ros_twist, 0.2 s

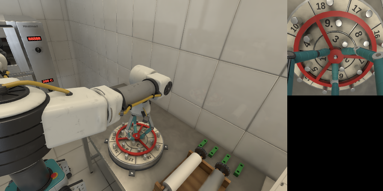R 361 -547 60, -1 3 -100, -40 91 3, 29, tips 0 -19 198, 18 11 199, -19 11 199. Base. Camera 6 -819 543, 70 50 -51, 61 -79 7

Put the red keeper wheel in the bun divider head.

twist: {linear: {x: 0.002, y: 0.002, z: -0.022}, angular: {x: 0.00, y: 0.00, z: 0.00}}
gripper: {position: 0.014}
thumb: {thumb_x: 0.000, thumb_y: 0.000, thumb_z: 0.000}
index: {index_x: 0.000, index_y: 0.000, index_z: 0.000}
middle: {middle_x: 0.000, middle_y: 0.000, middle_z: 0.000}
cmd_vel: {linear: {x: 0.000, y: 0.000}, angular: {z: 0.00}}
